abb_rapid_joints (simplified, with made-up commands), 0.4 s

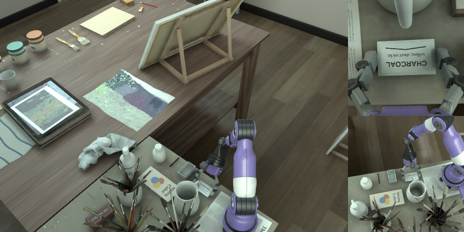R joints 50 36 120 -39 50 64, 199 -58 11, -1 64 -77, 100 0 0, 74. Camera -193 513 1142, 47 -51 -72, -75 -66 -3
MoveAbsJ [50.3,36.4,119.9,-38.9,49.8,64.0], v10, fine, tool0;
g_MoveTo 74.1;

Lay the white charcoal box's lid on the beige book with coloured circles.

MoveAbsJ [50.9,34.0,116.8,-43.3,54.3,69.2], v80, fine, tool0;
g_MoveTo 71.5;
